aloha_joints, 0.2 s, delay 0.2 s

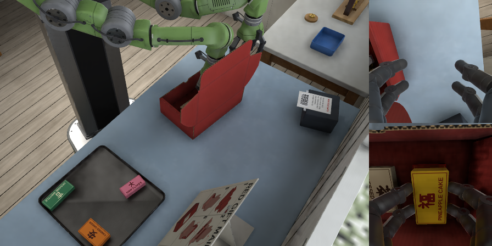R joints -53 45 12 36 142 115 95, 438 269 55, -1 -1 -100, -16 99 -1, 45, tips 18 -31 146, 18 31 146, -18 31 146, -18 -30 147. L joints 36 -15 73 57 115 154 -11, 415 440 127, 0 0 -100, 0 100 0, 68, tips 19 42 147, 18 -41 147, -18 -42 147, -18 42 147. Torso joints 697. Base. Camera 1072 -293 976, -49 34 -80, 56 83 1
[0.623, -0.264, 1.279, 0.996, 2.003, 2.685, -0.187, 0.54, 0.019, 0.042, 0.147, 0.018, -0.041, 0.147, -0.018, -0.042, 0.147, -0.018, 0.042, 0.147, -0.917, 0.794, 0.211, 0.625, 2.475, 2.007, 1.658, 0.36, 0.018, -0.031, 0.146, 0.018, 0.031, 0.146, -0.018, 0.031, 0.146, -0.018, -0.030, 0.147, 0.697, 0.000, 0.000, 0.000]

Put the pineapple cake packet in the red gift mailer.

[0.624, -0.263, 1.279, 0.994, 2.003, 2.685, -0.188, 0.54, 0.019, 0.043, 0.147, 0.018, -0.042, 0.147, -0.018, -0.042, 0.147, -0.018, 0.043, 0.147, -0.915, 0.801, 0.175, 0.623, 2.511, 1.942, 1.693, 0.24, 0.018, -0.021, 0.144, 0.018, 0.018, 0.143, -0.018, 0.018, 0.143, -0.018, -0.016, 0.143, 0.697, 0.000, 0.000, 0.000]
